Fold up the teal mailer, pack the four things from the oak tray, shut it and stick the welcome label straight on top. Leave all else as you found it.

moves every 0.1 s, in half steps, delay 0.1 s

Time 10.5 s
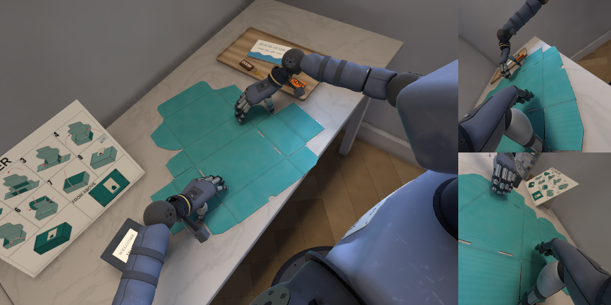C557 R497698411485599497405485474096t513487623i521606624m504606625r487607622l472604602e593650381 L462698332509599512444515419096t514514622i521394624m504394625r487393622l472396602e433642230

R501452516 L497452486t501499501
R501430514t499500500e504466522 L498432488t500501500
R502446508 L498448492
Lt500501500
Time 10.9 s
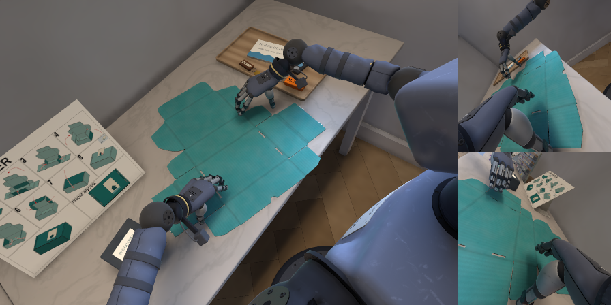C557 R498690413485599496405484474096t516489623i521606624m504606625r487607622l472604602e594646383 L462689329509599513444515419096t515511623i521394624m504394625r487393622l472396602e432637227

L500498500
hold
R500500500
Li499500500m500507500r500502500
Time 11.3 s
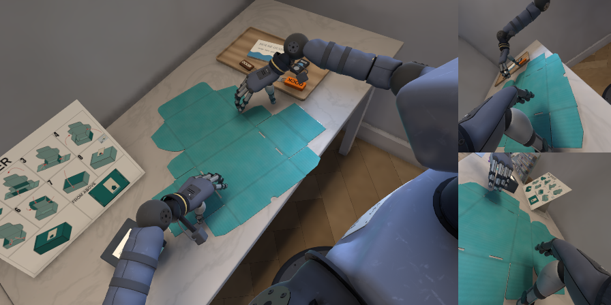C557 R498687413485599496405484474096t515488623i521606624m504606625r487607622l472604602e595645384 L462687328509599512444515419096t515512623i521394624m504394625r487393622l472396602e431636226

Li497500500m500533494r500520501l501508504
Li496500500m501555473r501552487l503537506
Li496500500m502551457r502562457l507561486
Li497500500m502528461r502542447l506554460
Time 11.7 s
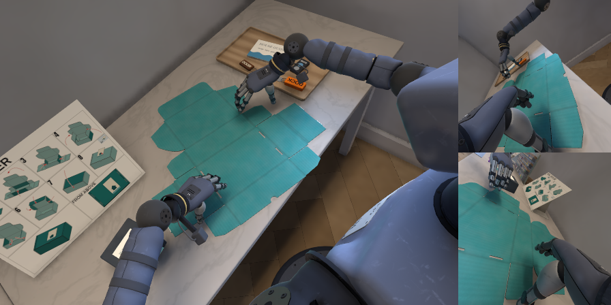C557 R498687413485599496405484474096t515488623i521606624m504606625r487607622l472604602e595645384 L462687328509599512444515419086t515512623i518394624m504428618r488418621l473408608e431636226

Lm501509478r502514461l505527456
Lm501503491r501502487l501504474
Lm500500494r500500498l500500491
Lr500500498
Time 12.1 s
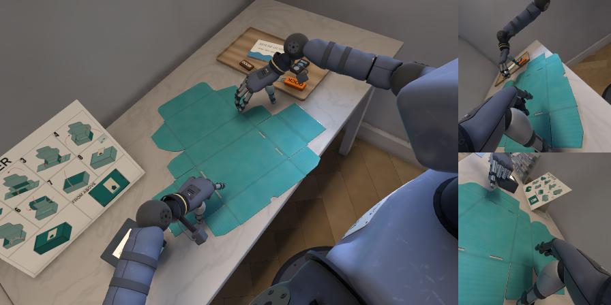C557 R498687413485599496405484474096t515488623i521606624m504606625r487607622l472604602e595645384 L462687328509599512444515419071t515512623i516396624m506457578r490460569l479462565e431636226

Ri499500500m500493500r500499500 Lr500499497l500500498
Ri497500500m500467494r500480501l501492504 Lr500500498l500500498
Ri496500500m501444473r501448487l503463506 Lr500500498
Ri495500500m502449457r502437457l507439486 Lr500500499l500500498
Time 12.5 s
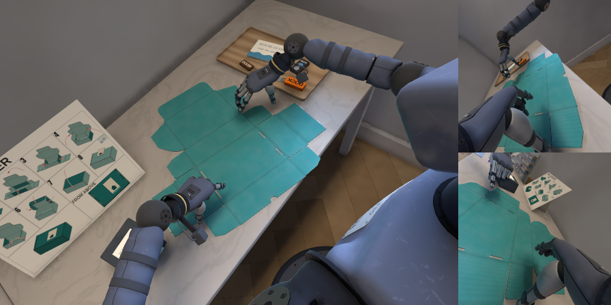C557 R498687413485599496405484474096t515488623i520606624m504595625r487602622l472603603e595645384 L462687328509599512444515419071t515512623i515396624m506456574r490460567l479462562e431636226

Rm501472460r502458447l506446460
Rm501492478r502486461l505473456
Rm501497492r501499487l501496474 Ll500499499
Rm501500495r500500498l500500491
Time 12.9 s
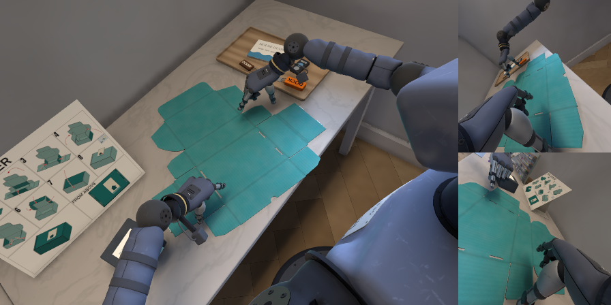C557 R498687413485599496405484474071t515488623i515605624m506544580r490540571l479538572e595645384 L462687328509599512444515419071t515512623i515396624m506456574r490460566l478462560e431636226

Rm500500496r500500498
Rr500500498l500500498
Rr500500498l501500498
Rr500500498
R500500500500498500500t500504501i500490502l500501498 L496500503t500496501i500505501
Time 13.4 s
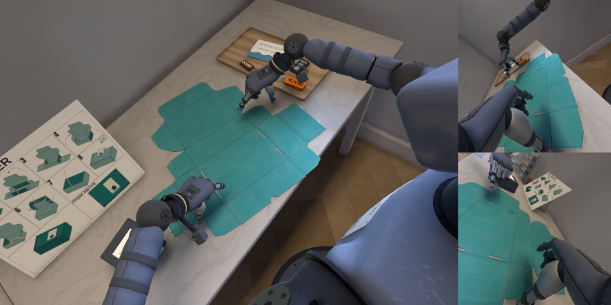C557 R498687413485599496405484474071t515488623i515605624m506543574r490540568l479538562e595645384 L462687328509599512444515419071t515512623i515396624m506456574r490460566l478461559e431636226

R502500502500496500500t500511501i500483498 L481502516500502500500t500489501i500512501
R507500503500494500500t500511501i500484497 L466502532500506500500t500489501i500512501
R509502502500492500500t500511499i500487489 L459502539500508500500t500488499i500508499
R509502502500492498500t500510494i501489485 L461502539500510500500t499490494i499509490
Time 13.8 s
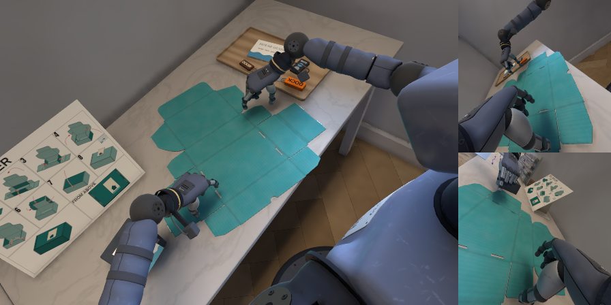C557 R499687413485599496406484470052t515499624i515587622m506543574r490540566l479539560e594645384 L458687333509599512442515420054t516501624i516409626m506456574r490460566l478461559e431637230

R506502501500492498500t500512487i500496493 L461502539500510502500t500488487i500510484
R506502501500492500500t500512484i500497493 L461500537500508502500t501489484i501509484
R509502502500492500500t500509495i500497498l500500499 L459500537500508500500t501491494i500502499
R509500502500492500500t500511502i502487493m500500497r500500498l500500497 L461502539500508500500t500487497i502512496m500500498r500500498l501500498
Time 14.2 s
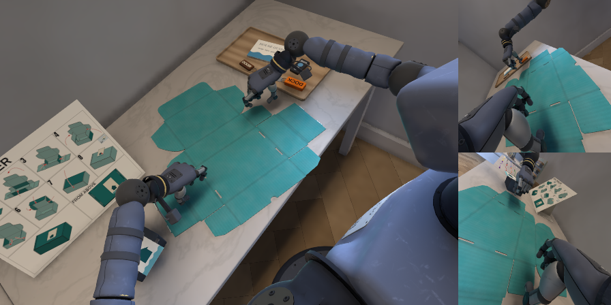C557 R501688414486599495408485465032t516514611i515579610m506543574r490540566l479539560e594645384 L449688341510599511436515424033t516486611i516421610m506456574r490460566l478461559e431641239

R507500503500492500500t500501497i500500499m501500500r500501500l501500500 L461502539498508502500t499497499i500504498m500501500r500500499l501500500
R509502502500492498500m500500501r500500501l500500501 L461502537498508502500t500491496i502511493m500500498r500500498l501500498
R508502500500492498500t500496494r500500501 L459502537500508500500t500505496i499494498m500500501r500500501l500500501
R506502501500492500500 L459502537500508500500t500505498
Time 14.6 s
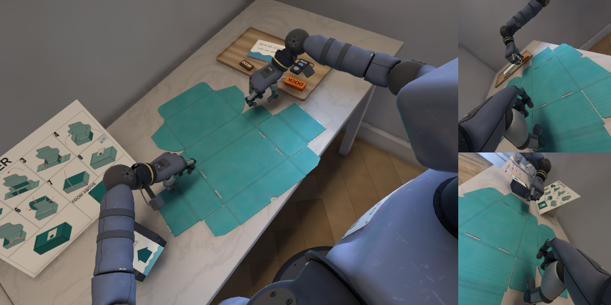C557 R502688414487599494410486459028t516517608i516577608m506543574r490540566l479539560e593644385 L440688349510599510432514428019t516477608i517430607m506456573r490460565l479461558e431642251

R506502501500492500500 L461502539500508502500
R509502502500492500500 L461502539500508502500
R508502500500492500500 L461500537500508502500
R507506503502492500500 L464504534498510502500
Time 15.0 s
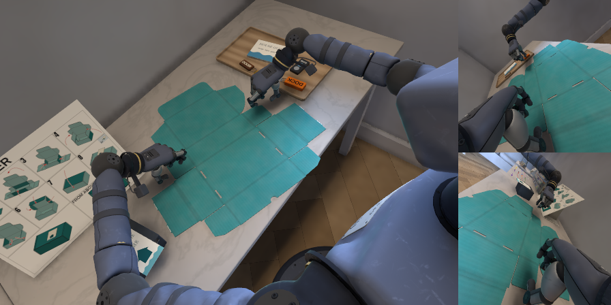C557 R504689414487599493412485454029t516516607i516578608m506543575r490540566l478539560e592644385 L432689357511599510427514433029t516484607i516423607m506456574r490460566l479461559e433642263

R501522504502490500500 L476522523498512500500
R495540507500488498500 L489540515500512500500
R493548508500486498500 L494550509500512500500
R493544508500488500500 L493546508500512502500
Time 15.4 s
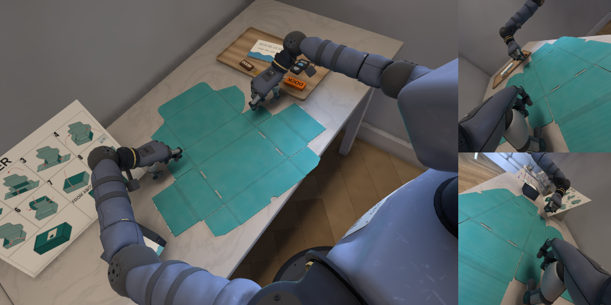C557 R504695416488599492416486447029t516516607i516578608m506543575r490540566l478539560e588644384 L427695362511599508422514439029t516484607i516423607m506456574r490460566l479461559e436640276

R497528505500492500500 L496526503500508502500
hold
hold
hold
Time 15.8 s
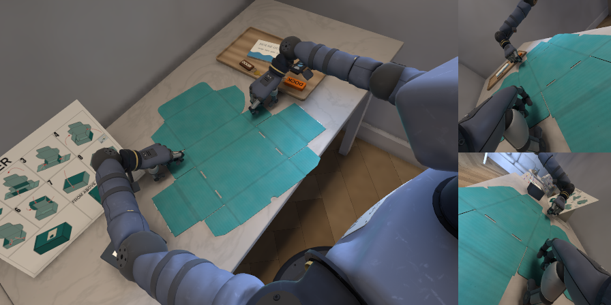C557 R503700416489599492419486443029t516516607i516578608m506543575r490540566l478539560e582644384 L427699363511599508419514443029t516484607i516423607m506456574r490460566l479461559e439640282

R502508500 L504510501
R504518501 L507520505
R505522503 L509524506
R505520503 L509520504
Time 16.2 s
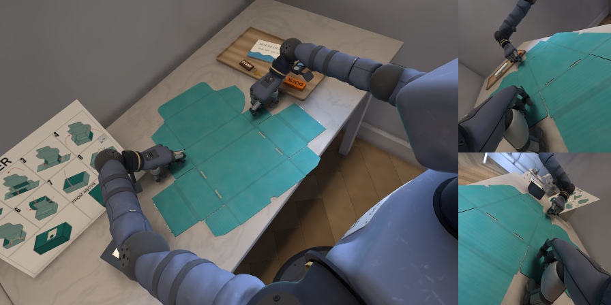C557 R504702417489599492419486443029t516516607i516578608m506543575r490540566l478539560e581644383 L428702363511599508419514443029t516484607i516423607m506456574r490460566l479461559e440641283

R502512502 L507512503
hold
R500504500
hold
hold
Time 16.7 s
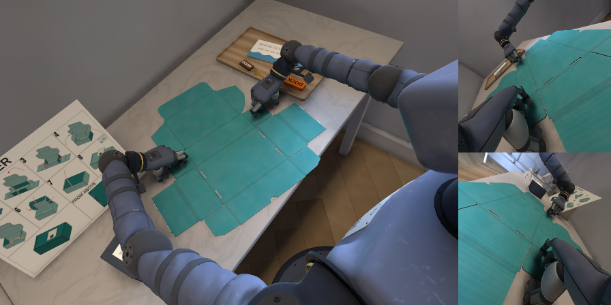C557 R504704417489599492419486443029t516516607i516578608m506543575r490540566l478539560e580644383 L429704364511599508419513443029t516484607i516423607m506456574r490460566l479461559e441642284

R493504495 L507504505
R486502491 L514502509
R481502488 L519502512e500498502
R483502489 L517502511e500498502
R488500492 L509500506e500500502
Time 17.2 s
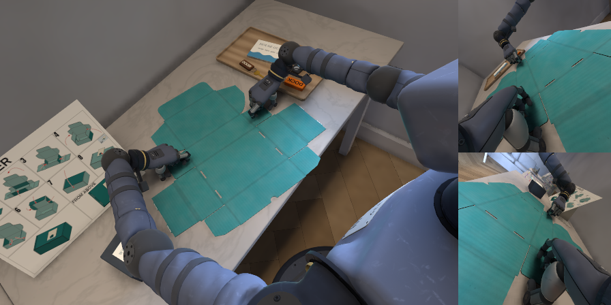C557 R502704415489599492419487443030t516516607i516578608m506543575r490540566l478539560e579645382 L431704365511599508419513443029t516484607i516423607m506456574r490460566l479461559e441642284

R491496494 L507496505t501499499e500502500
R493492495 L505490505
R493484495 L507484505
R492476493 L509476506
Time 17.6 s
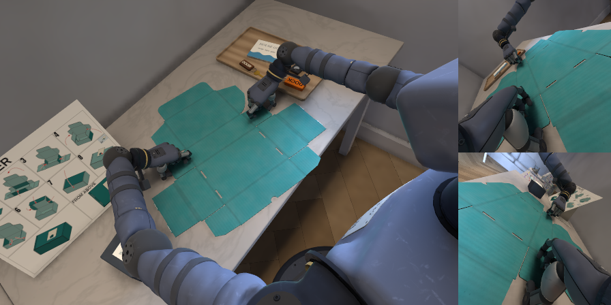C557 R501703415489599492419487443032t516514608i516578608m506543575r490540566l478539560e579645382 L431703366511599507419513443031t517486608i516423607m506456574r490460566l479461559e440642284

R490470492t499503498 L511470506t499497498
R485466489t499504498 L515464511
R481462486t499505498 L519462514t498496498
R474462481 L524462517
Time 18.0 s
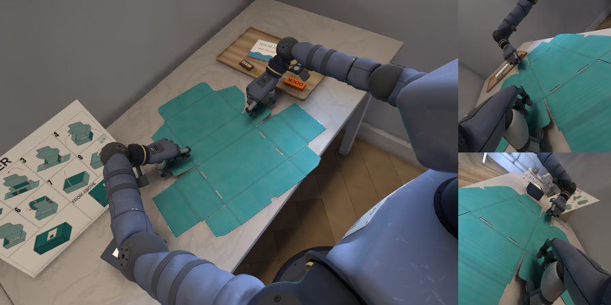C557 R501698414489599492419487443032t517513608i516578608m506543575r490540566l478539560e581644383 L432697366511599507419513443031t517486608i516423607m506456574r490460566l479461559e439641282

R469464478t499506497 L529466521
R464470473e491490504 L534470526t498496498
R459478472 L539476529t498496498
R457486470 L541484532
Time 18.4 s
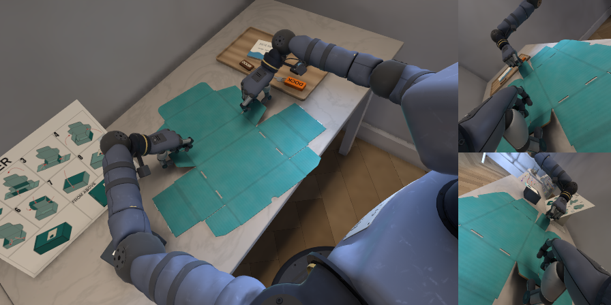C557 R496689411489599493419487443029t516517606i516578608m506543575r490540566l478539560e581641385 L437689369510599508419513442029t516484607i516423607m506456574r490460566l479461559e438639282

R455494471496498503500t499501499 L542494534501500496500
R455510471492500510500t499499500 L544508534506500489500t499501500
R453522471486500519500t499498501 L544522534512500479500t499502500
R457534472481500524500t499496501 L541534532517500474500t499504501
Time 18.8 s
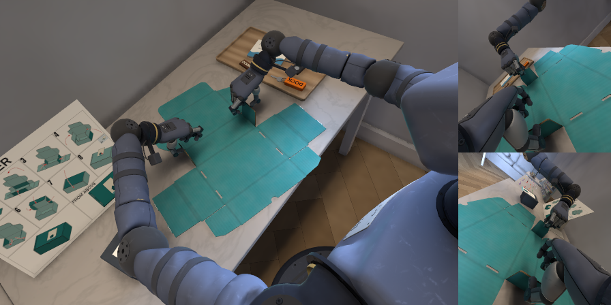C557 R487685405486599491420483443024t516521605i516578608m506543575r490540566l478539560e576641384 L446685375513599510420517443025t515479605i516423607m506456574r490460566l479461559e440639285

R458542474479500525500t500492502 L537544531517500472500t500507501
R461532478481500526500t501495501 L534534528519500474500t500505501
R473526477485500524500 L530528518518500478500
R482528481488500519500 L523528512514500481500t501503500
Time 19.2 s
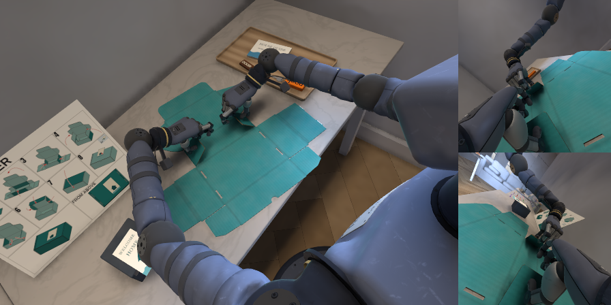C557 R478692399469592477425461447029t515516607i516578608m506543575r490540566l478539560e571648378 L455691382531592522425538446029t515483607i516423607m506456574r490460566l479461559e447646289

R485528489491500514500 L517528511509500486500
R489528494 L510526508505500493500
hold
R509478502505500495500 L494478493497500507500e477496478
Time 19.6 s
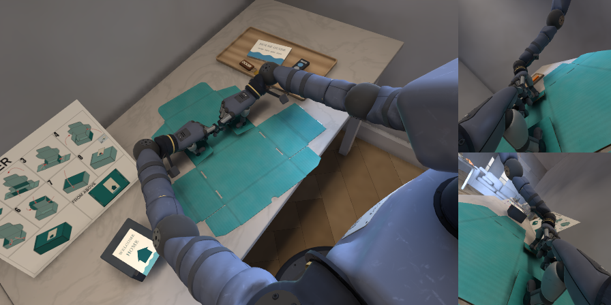C557 R474697396459587471429450450030t516515607i516577608m506543575r490540566l478539560e565649374 L459697385541587528429550450030t516485607i516423607m506456574r490460566l479461559e452648294

R524446509510500488500 L484446481491500514500t501500499
R548426513514500479500e574486540 L471426461486500519500
R565424509517500476500t500501500 L469424441483500524500t500499499
R584450491515500476500 L480448416483500524500t500499500
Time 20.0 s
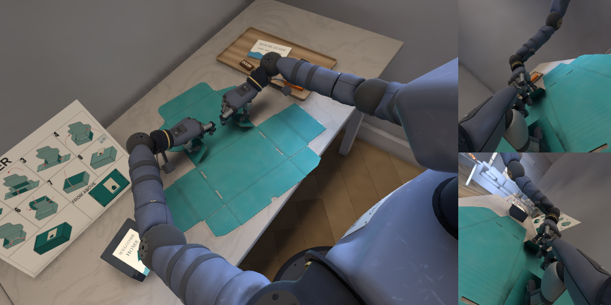C557 R479688398467592477425460447031t516515607i516578608m506543575r490540566l478539560e574649378 L455688381533591523425540447030t516485607i516423607m506456574r490460566l479461559e445646286

R598482469512500479500 L497482396486500519500
R603510454509500484500 L509512388489502515500
R600524449508500488500 L514526389492502510500e476500395
R597534447506498491500 L516532392491500508500e482494395
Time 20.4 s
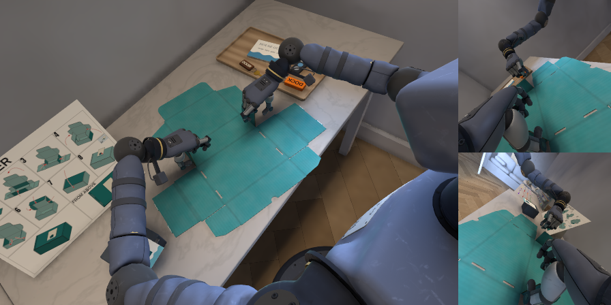C557 R500683393482597487420477444030t516516607i516578608m506543575r490540566l478539560e596648382 L453683360518597513421522443029t516484607i516423607m506456574r490460566l479461559e434644265

R595534447506498491500 L517534394493500508500
R586534453 L517534405495502507500
R573532458501500496500 L515532415
R564532462e567490480 L515532427498500500500
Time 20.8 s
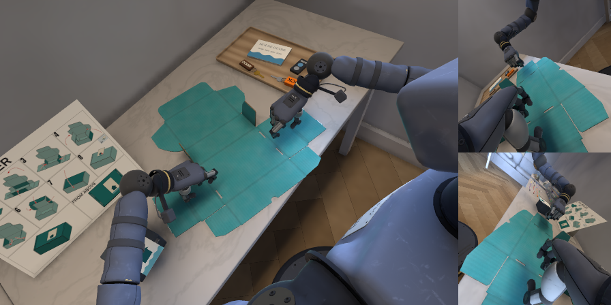C557 R520690382487599492419485443030t516516607i516578608m506543575r490540566l478539560e618649378 L456690337512599509419515443029t516484607i516423607m506456574r490460566l479461559e432643244

R558532465e561486481 L515532434
R552532467 L514532438
R547528470 L513528444
R533518481 L509518463
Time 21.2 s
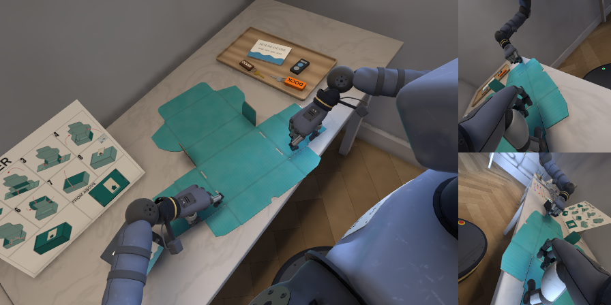C557 R533697375489599492419486443030t516516607i516578608m506543575r490540566l478539560e631647373 L459697322511599508419514443029t516484607i516423607m506456574r490460566l479461559e433640230

R516508490 L503508483
R504504497 L499504496
hold
hold
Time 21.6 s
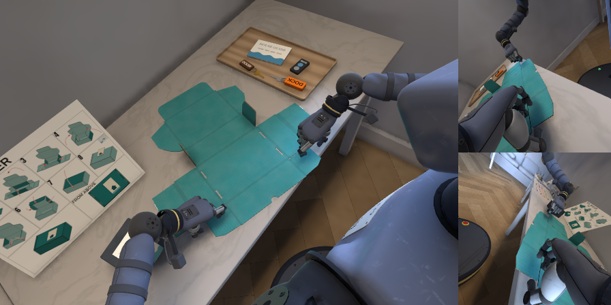C557 R537700372489599492419486443030t516516607i516578608m506543575r490540566l478539560e636646371 L460699317512599508419514443029t516484607i516423607m506456574r490460566l479461559e433639225

hold
R498508500 L502508502
R498516498 L505516503
R498520498 L505522503
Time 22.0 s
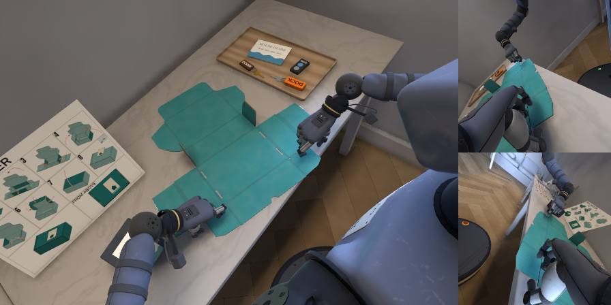C557 R537700372489599492419486443030t516516607i516578608m506543575r490540566l478539560e635646371 L460700317512599508419514443029t516484607i516423607m506456574r490460566l479461559e433639226

R496520499 L505520503
R491512494 L509512506
R485504489 L514502509
R483502487 L517502511
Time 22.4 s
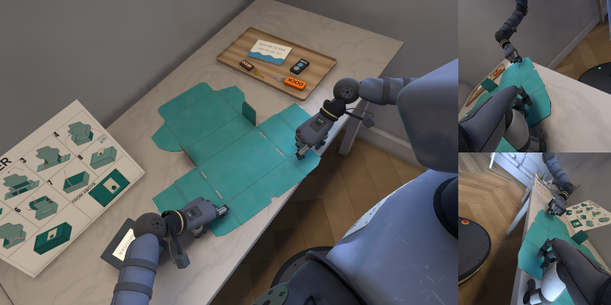C557 R536704371489599492419486443030t516516607i516578608m506543575r490540566l478539560e634648370 L462704318511599508419514443029t516484607i516423607m506456574r490460566l479461559e434642227

R483502489 L517502513t499500500
R488500492 L512498508
R493496495 L507496505
R495492495t500502499 L505492505
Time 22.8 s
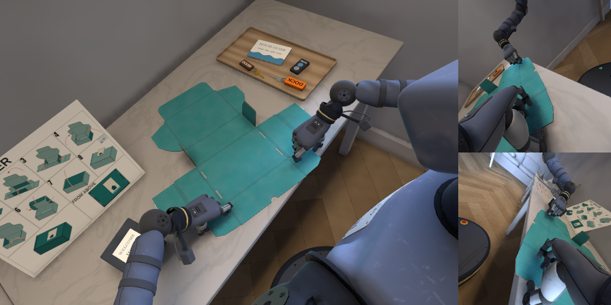C557 R534703369489599492419487443032t516514608i516578608m506543575r490540566l478539560e632649371 L464703320511599508419513443031t516486608i516423607m506456574r490460566l479461559e434643228

R495486495t500503499 L505484505
R492476493t499504498 L507476505t499497498
R490470492 L511472506t499496497
R487466488t499505497 L516468509t499495497
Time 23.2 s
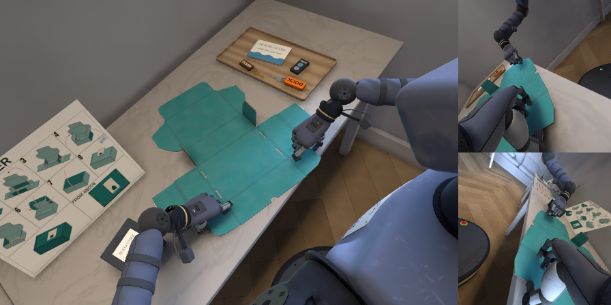C557 R533701369489599492419487443032t517513608i516578608m506543575r490540566l478539560e632648371 L464701320511599508419513442032t516487608i516423607m506456574r490460566l479461559e434642228

R483464485t498505497 L519464512
R476462483t498506497 L526462517t499494497e491492514
R471464477498498502500t498506497 L531464520
R464470475t498506497 L538470525t499494497
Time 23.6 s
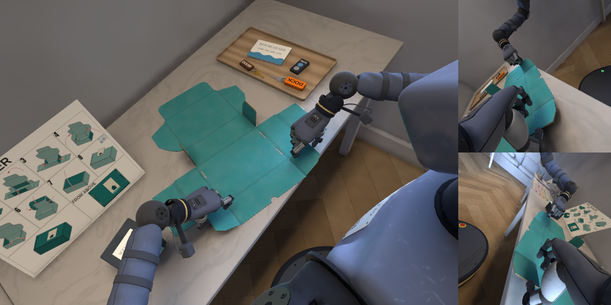C557 R531693368489599493419487443031t517514607i516578608m506543575r490540566l478539560e631647373 L466693322510599508419513442031t516486607i516423607m506456574r490460566l479461559e432639229

R460478474 L540478526
R457486470 L543486530t499497498
R457494470 L541494532t500500499
R455508471492500510500t499498501 L541508532506500489500t500503500
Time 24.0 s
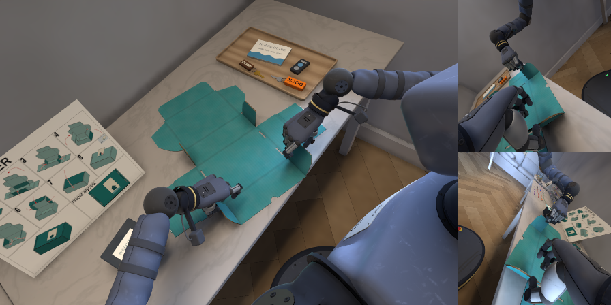C557 R524686363489599493419487443024t515521605i516578608m506543575r490540566l478539560e625648375 L474686326511599508419513443024t515479605i516423607m506456574r490460566l479461559e431640234

R455520471486500519500t500496501 L543520532514500479500t500504501
R457532472481500524500t500493502 L541530530517500474500t500506502
R458538474479500525500t500491502 L537538531517500472500t500508502
R463528477481500526500t501495501 L534528528519500474500t500505501
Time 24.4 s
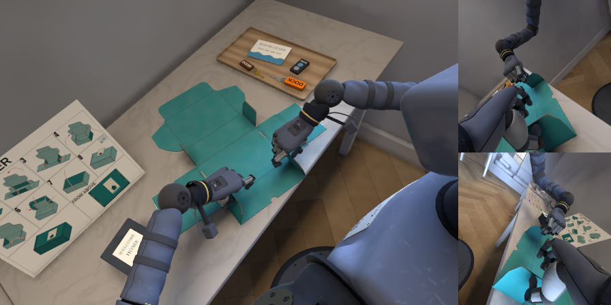C557 R515688356478596484422473444027t515519606i516578608m506543575r490540566l478539560e621655372 L483688333522596516421527444026t515481606i516423607m506456574r490460566l479461559e435647238

R473528479485500526500 L530528518518500478500t500504500
R480530484488500519500 L523530512514498481500t500503500
R485530489490500512500 L516530509509500486500t501502500
R491524494493500508500 L508526509505500493500
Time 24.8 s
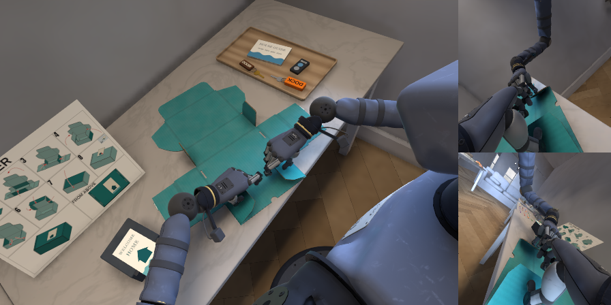C557 R508694351462589473428454448031t516515607i516578608m506543575r490540566l478539560e619663365 L490694338538589527428546449031t515485607i516423607m506456574r490460566l479461559e441656238

R495514497498500502500 L503514505
R506480507505500495500 L491480498497500507500t500500499
R516446519510500488500 L477446488491500514500
R534424536514500481500t500500499 L455426479486500521500t500499499
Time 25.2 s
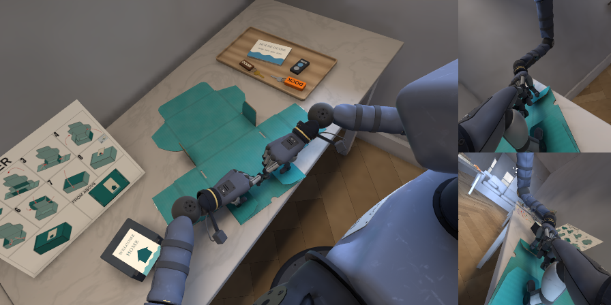C557 R507696351461588472429452449031t516515607i516577608m506543575r490540566l478539560e618664364 L491696339539588528429548449031t516486607i516423607m506456574r490460566l479461559e443658238

R547424549517500476500t500501500e524430556 L437426472483500524500
R550450575515500476500 L412448478482500522500t500499499
R549480598514500479500 L393480486486500519500t500499500
R548510611511500483500 L380510492487500517500e482468502
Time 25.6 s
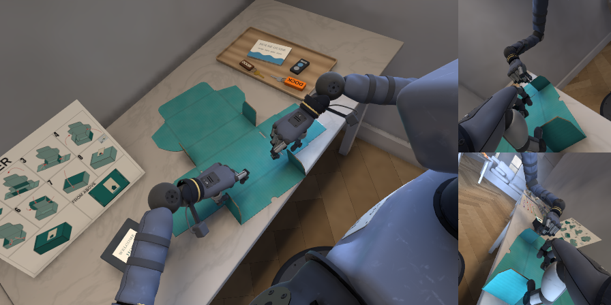C557 R516682362475595483422470445030t516516607i516578608m506543575r490540566l478539560e622651374 L477682334524595518422530445030t516484607i516423607m506456574r490460566l479461559e433644237

R548530615509500486500 L376528491490500512500e487478507
R550540614508500488500 L375538489492500512500e492488510
R551538610508500490500 L381540488492500512500e495494515
R547542590505500493500 L399542486
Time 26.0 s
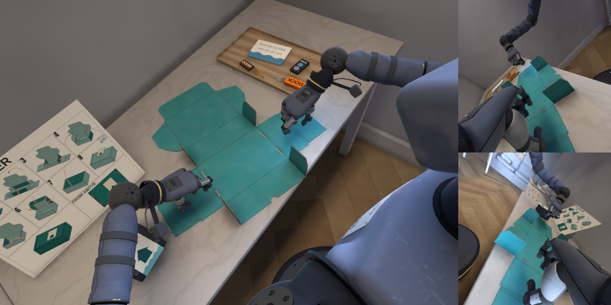C557 R527687386486598489420482443030t516516607i516578608m506543575r490540566l478539560e624646378 L450687331514598510420518443029t516484607i516423607m506456574r490460566l479461559e431640238

R541546571 L419546484
R537544560 L431546484
R535538552502500500500 L439540484
R523526534 L459524490
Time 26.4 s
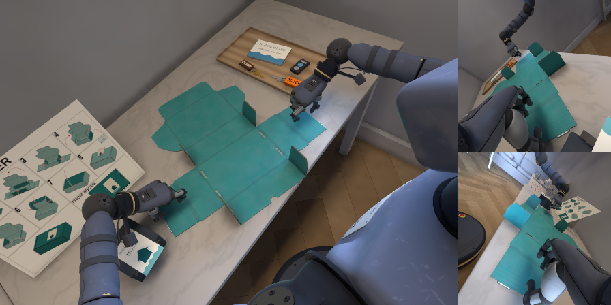C557 R537696403488599491419485443030t516516607i516578608m506543575r490540566l478539560e623645378 L431696328512599508420514442029t516484607i516423607m506456574r490460566l479461559e431641241

R512514516 L483512495
hold
L500502498
hold
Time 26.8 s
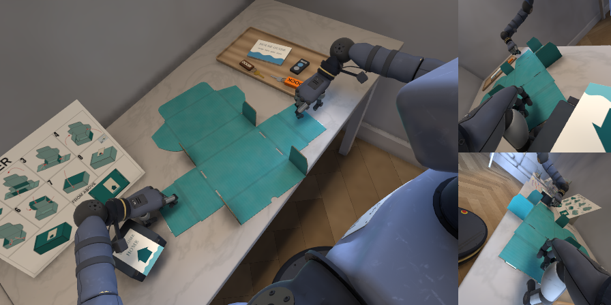C557 R540700408488599491419486443030t516516607i516578608m506543575r490540566l478539560e622646378 L425699327512599508419514442029t516484607i516423607m506456574r490460566l479461559e431642242

hold
R498508498 L500508502
R497516495 L502516502
R496522493 L504520501500502500500
